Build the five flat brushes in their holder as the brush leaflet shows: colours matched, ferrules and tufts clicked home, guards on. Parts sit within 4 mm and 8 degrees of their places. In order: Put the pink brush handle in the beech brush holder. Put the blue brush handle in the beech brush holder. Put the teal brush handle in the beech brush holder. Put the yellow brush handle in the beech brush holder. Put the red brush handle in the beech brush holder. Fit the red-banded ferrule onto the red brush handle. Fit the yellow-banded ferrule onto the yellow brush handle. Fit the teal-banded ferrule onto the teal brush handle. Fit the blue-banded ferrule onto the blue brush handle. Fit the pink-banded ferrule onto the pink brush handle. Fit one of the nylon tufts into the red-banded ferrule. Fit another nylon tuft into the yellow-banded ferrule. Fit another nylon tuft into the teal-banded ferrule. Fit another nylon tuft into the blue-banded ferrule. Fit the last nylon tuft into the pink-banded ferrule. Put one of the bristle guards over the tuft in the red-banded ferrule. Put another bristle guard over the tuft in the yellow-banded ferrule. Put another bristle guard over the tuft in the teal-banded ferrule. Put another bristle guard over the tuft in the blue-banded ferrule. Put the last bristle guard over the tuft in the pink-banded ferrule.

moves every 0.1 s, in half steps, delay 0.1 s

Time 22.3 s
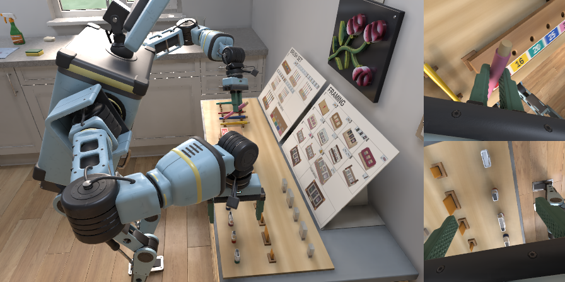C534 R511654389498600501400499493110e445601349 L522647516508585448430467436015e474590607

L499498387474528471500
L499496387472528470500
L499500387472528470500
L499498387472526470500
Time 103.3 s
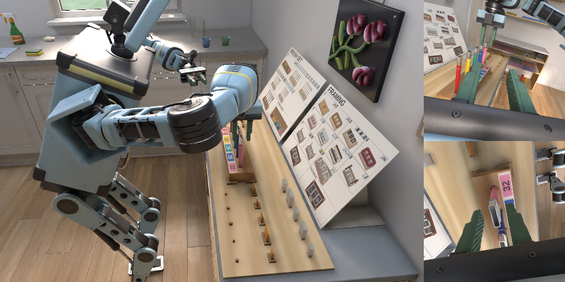C534 R521638458499600501400499492033e489581388 L485624543532496405405499468036e407604638

R507464478
R516472446
R525490414
R527508399
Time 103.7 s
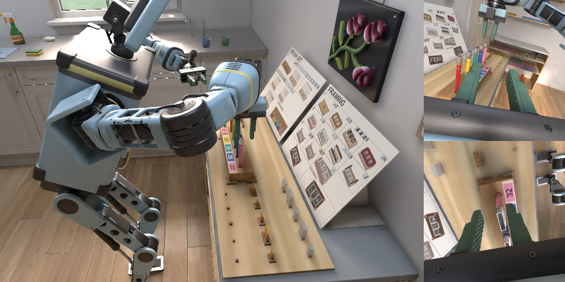C534 R524633446499600501400499492033e484581380 L485624543532496405405499468036e407604638

R526524400e463520447
R524546411
R522566426
R516586446
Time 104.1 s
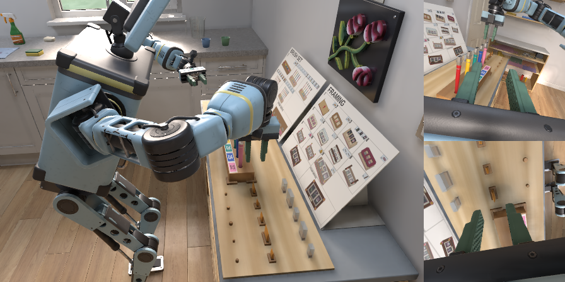C534 R529642426499600501400499492033e477588370 L485624543532496405405499468036e407604638

R511594462
R507590478
R502578489e500524496
R500554496e503512502
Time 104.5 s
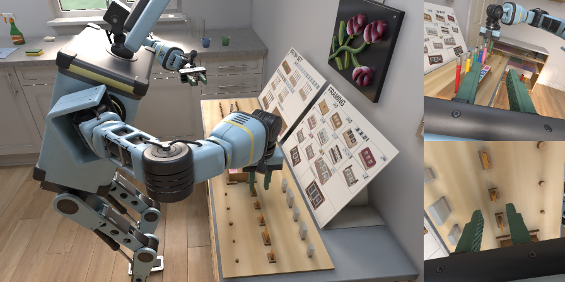C534 R531662420499600500400499492033e477596368 L485624543532496405405499468036e407604638

R500532500
R502516501
hold
hold
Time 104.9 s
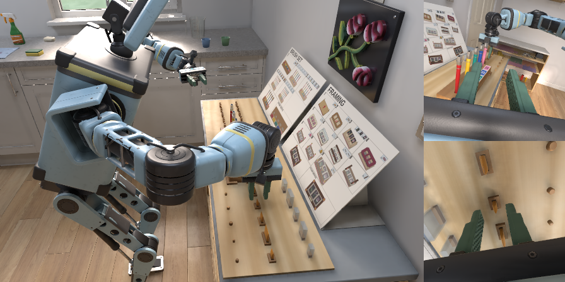C534 R531667420499600500400499492033e477597368 L485624543532496405405499468036e407603638

hold
R499512502
R499526502
R498528499
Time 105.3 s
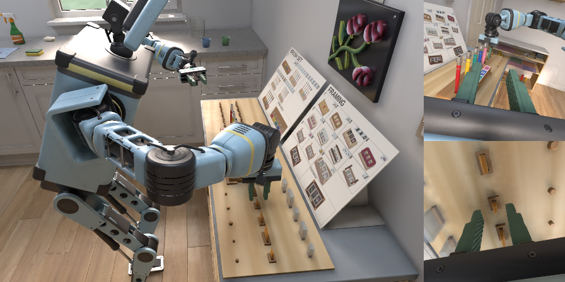C534 R531670420499600500400499492033e477598368 L485624543532496405405499468036e407603638

R500522500
R500514500
R500506500
R500502500
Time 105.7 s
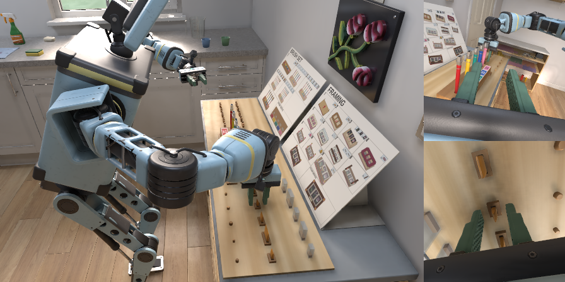C534 R531673420499600500400499492033e478599368 L485624543532496405405499468036e407603638

R500502500500500500467
hold
hold
hold
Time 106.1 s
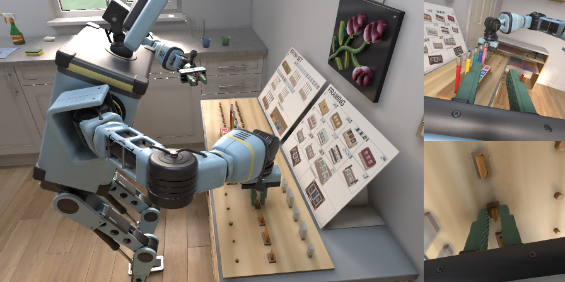C534 R531673420499600500400499492005e478599368 L485624543532496405405499468036e407603638

hold
hold
R500496500
R500478500
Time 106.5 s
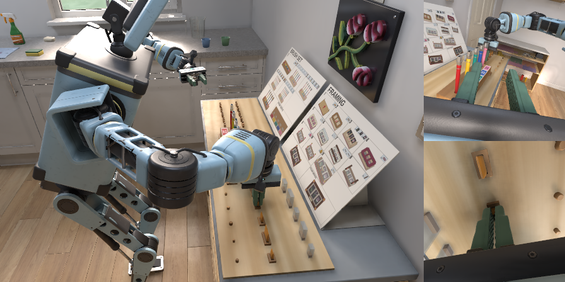C534 R531673420499600500400499492005e478599368 L485624543532496405405499468036e407603638

R500454500
R499428502
R498410506
R499402513e498458506 Le500502500
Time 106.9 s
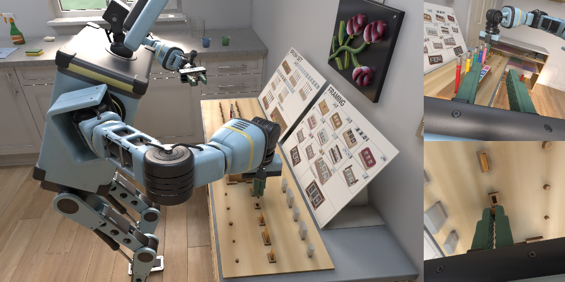C534 R531658421499600500400499492005e476595368 L485624543532496405405499468036e407603638

R498402522e504458512
R495406533e510458521
R494414546
R489428565
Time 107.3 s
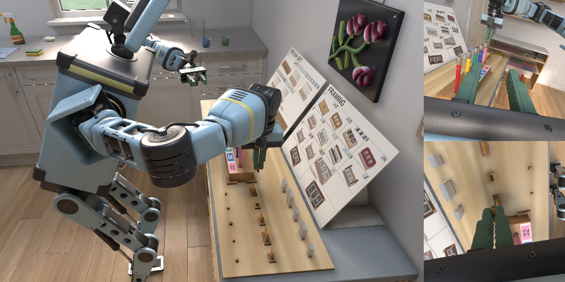C534 R530637428499600500400499492005e478585372 L485624543532496405405499468036e407604638

R488444581
R486470591
R485488597e537478560
R485498600e535478563
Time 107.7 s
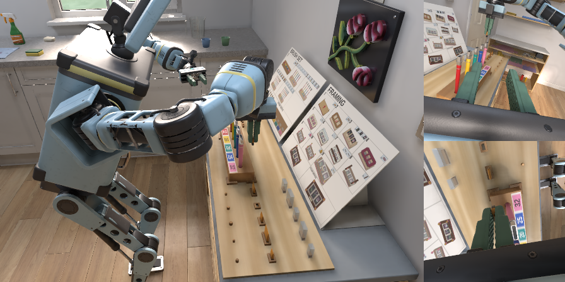C534 R527629448499600500400499492005e486579384 L485624543532496405405499468036e407604638

R485500600e535482568
R485502600e533486571
R485502600
R485502600
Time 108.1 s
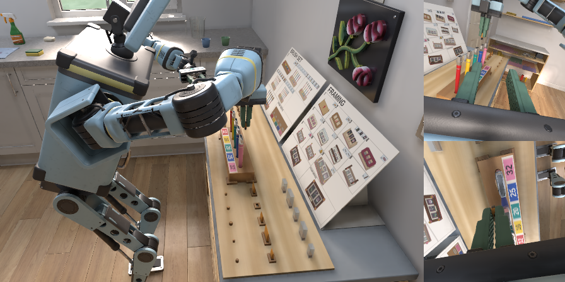C534 R524629470499600500400499492005e493576400 L485624543532496405405499468036e407604638

R484502599
R484502599
R485502600e514492590
R485502600e506490590
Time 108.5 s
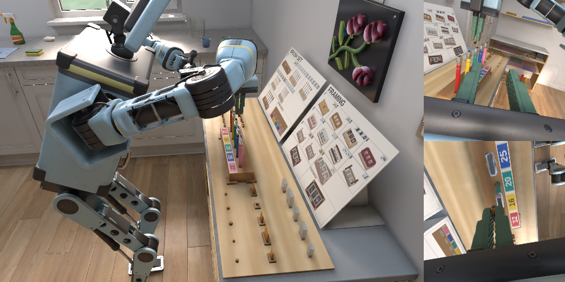C534 R521629493499600500400499492005e498574419 L485624543532496405405499468036e407604638

R485500597
R488500585
R489500569
R493502548
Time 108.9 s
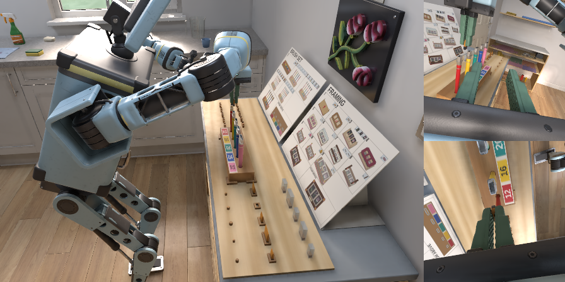C534 R518629512499600500400499492005e498574437 L485624543532496405405499468036e407604638

R497500531
R499500513
R498500503
hold
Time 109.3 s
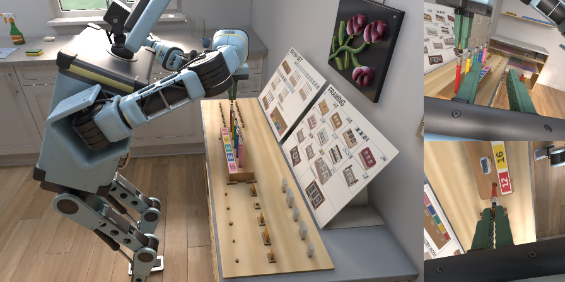C534 R517630516499600501400499492005e498575441 L485624543532496405405499468036e407604638

hold
R500506500
R500512500
R500514500
R500514500
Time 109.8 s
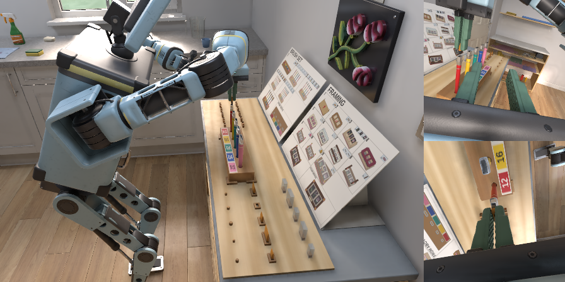C534 R517631516499600501400499492005e498576441 L485624543532496405405499468036e407604638

R500516500
R500520500
R500524500
R501524498
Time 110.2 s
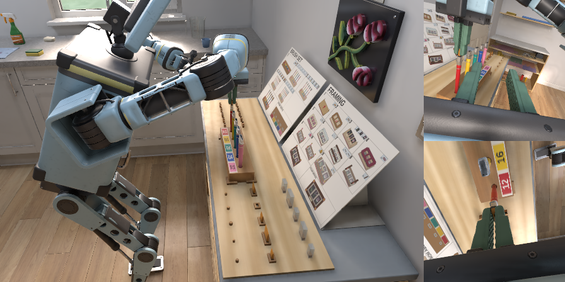C534 R517634516499600501400499492005e498577441 L485624543532496405405499468036e407604638

R501526498
R501522498
R501512498
R501500498
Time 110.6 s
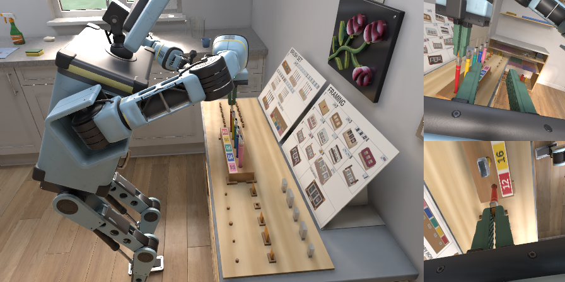C534 R517635516499600501400499492005e499577441 L485624543532496405405499468036e407604638

R500492500
R500486500
hold
R500496500
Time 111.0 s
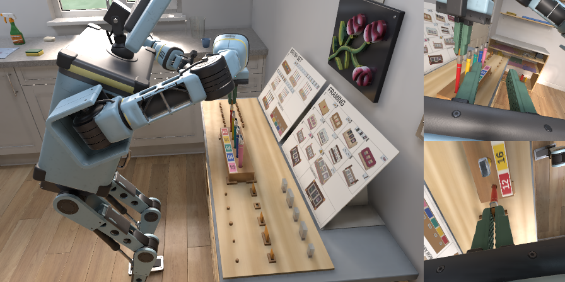C534 R517633516499600501400499492005e498576441 L485624543532496405405499468036e407604638

hold
hold
R500506500
R500514500500500500528
hold
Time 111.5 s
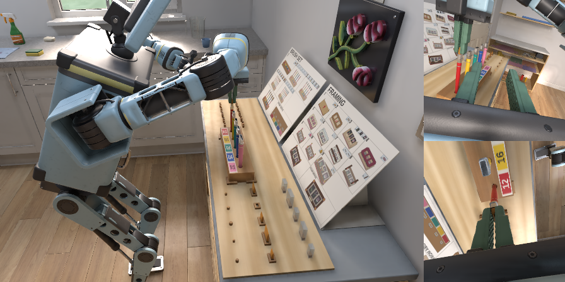C534 R517634516499600501400499492005e498577441 L485624543532496405405499468036e407604638

hold
R500500500
R500496500
R500478496
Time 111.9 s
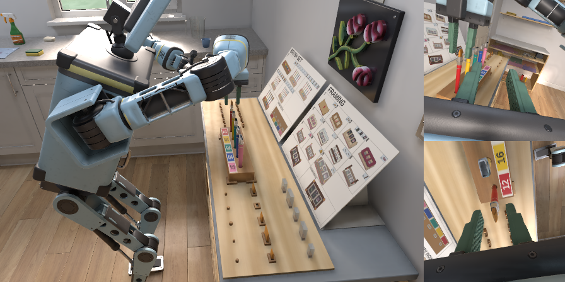C534 R517635516499600501400499492033e499577441 L485624543532496405405499468036e407604638

R501460487
R507466452
R511484417e499482421
R513494399e497488405
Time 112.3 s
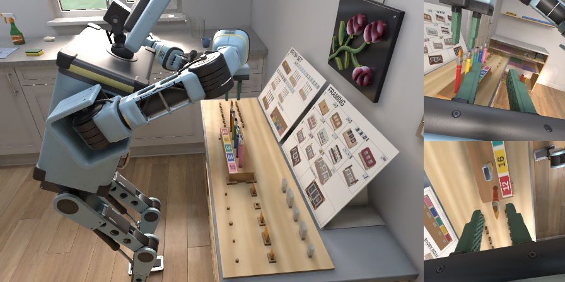C534 R518628509499600501400499492033e498573431 L485624543532496405405499468036e407604638

R512498396
R512500396
R514500397
R514500397
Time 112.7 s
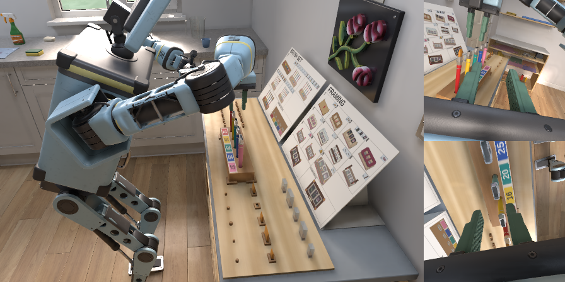C534 R521628485499600501400499492033e496574410 L485624543532496405405499468036e407604638

R512500396
R512500396e469506418
R513500399
R513500399
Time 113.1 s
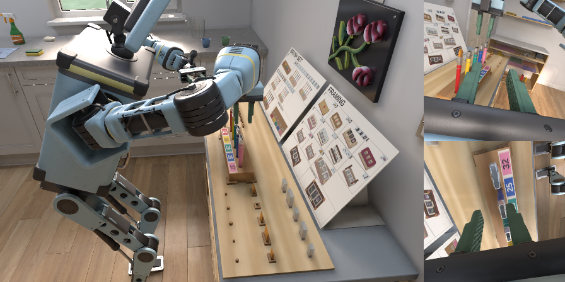C534 R524628462499600501400499492033e489576391 L485623543532496405405499468036e407604638

R512502396
R512500396
R513502399e459514442
R513504399e456514446
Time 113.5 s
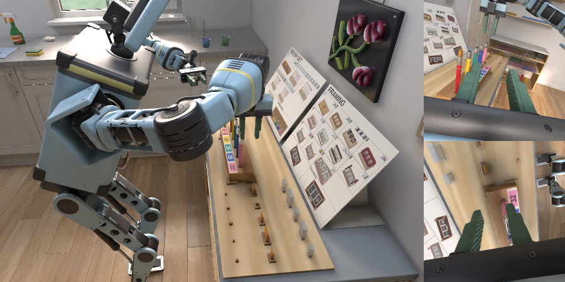C534 R526628439499600501400499492033e480581376 L485624543532496405405499468036e407604638

R514506397e455520447
R514512397e458522454
R513516399e459520460
R513520399
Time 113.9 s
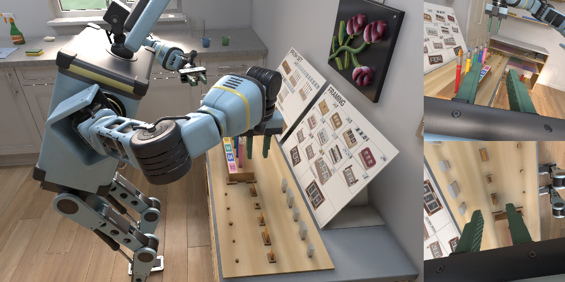C534 R529630416499600501400499492033e471585365 L485624543532496405405499468036e407604638

R512524401
R512532403
R513540406
R511550412
